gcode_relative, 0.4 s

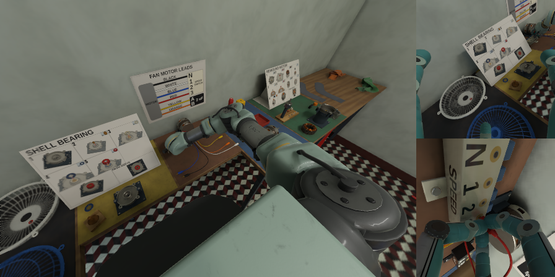R 656 -210 51, 68 -32 -66, 60 -27 75, 1, tips 0 -6 139, 9 1 143, -10 0 143. L 282 511 375, 80 -54 -25, -50 -84 21, 142, tips 0 82 147, 71 -41 147, -71 -41 147. Base. Head -33 48. Camera 88 -40 675, 57 -37 -74, -54 -84 0

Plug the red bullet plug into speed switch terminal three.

T1 G91 G1 X-0.3 Y0.4 Z-3.1 A0.0 B0.0 C0.0 S16.1
T1 M100 (middle) -0.1 0.5 -0.9
